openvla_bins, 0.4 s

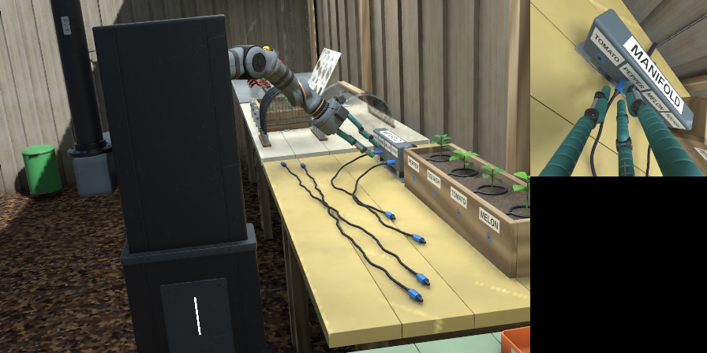R 329 -84 1856, 78 57 24, 62 -77 -16, 30. Base. Camera 526, -9 -96 -28

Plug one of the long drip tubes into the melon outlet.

118 111 124 124 106 124 60 128 128 128
